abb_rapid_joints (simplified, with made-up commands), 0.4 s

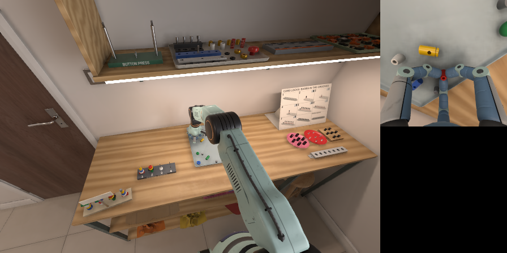R joints -5 71 51 0 54 -102, 665 64 8, 0 1 -100, -29 96 1, 10, tips 0 -13 132, 11 6 132, -11 6 132. Torso joints 320. Base. Camera 48 197 774, 70 -11 -71, -16 -99 0
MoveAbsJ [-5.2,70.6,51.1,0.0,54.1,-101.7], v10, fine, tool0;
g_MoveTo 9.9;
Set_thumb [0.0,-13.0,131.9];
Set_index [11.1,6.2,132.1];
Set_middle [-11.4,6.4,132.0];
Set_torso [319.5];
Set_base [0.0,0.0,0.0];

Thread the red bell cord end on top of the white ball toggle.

MoveAbsJ [-5.7,67.4,54.2,0.0,54.2,-100.9], v60, fine, tool0;
g_MoveTo 0.0;
Set_thumb [0.0,-9.6,129.5];
Set_index [4.8,3.4,127.8];
Set_middle [-5.0,3.5,127.7];
Set_base [-0.1,-0.1,0.0];
